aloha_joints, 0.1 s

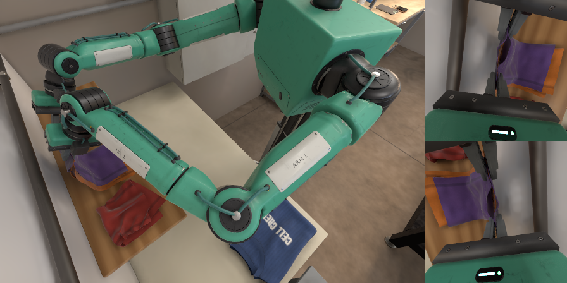R joints 74 9 -57 58 62 -72 -75, 830 8 1288, 40 39 -83, 79 31 53, 4. L joints 74 22 -65 80 47 -79 -22, 796 97 1292, 57 -8 -82, -79 -31 -53, 5. Torso joints 915. Base. Camera 532 481 1776, -22 -54 -81, -95 30 5
[1.287, 0.387, -1.140, 1.396, 0.818, -1.379, -0.386, 0.05, 1.288, 0.150, -0.990, 1.011, 1.076, -1.249, -1.311, 0.04, 0.915, 0.000, 0.000, 0.000]

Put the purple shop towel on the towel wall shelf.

[1.263, 0.393, -1.153, 1.408, 0.786, -1.358, -0.374, 0.05, 1.256, 0.161, -0.992, 1.035, 1.060, -1.217, -1.306, 0.04, 0.915, 0.000, 0.000, 0.000]
